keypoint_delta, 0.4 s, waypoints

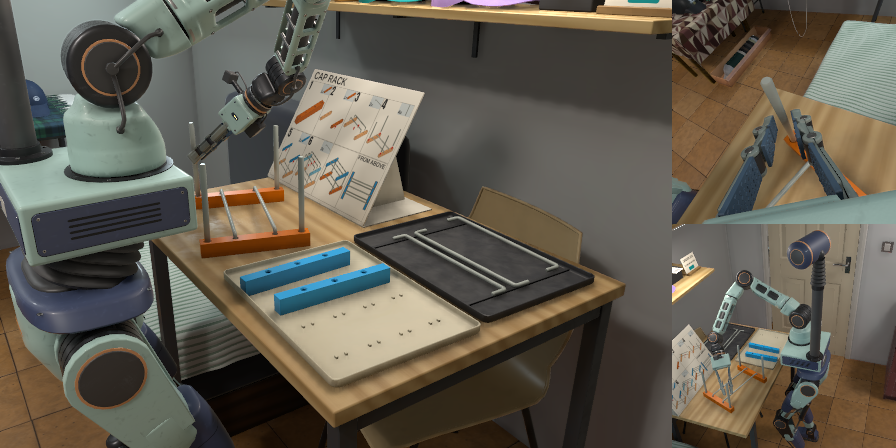R -303 364 1330, -72 65 24, 31 -1 95, 24. Base. Camera 498, 0 37 93, 100 0 0

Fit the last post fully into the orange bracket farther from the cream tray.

R499462501502502500502502500 B500500500
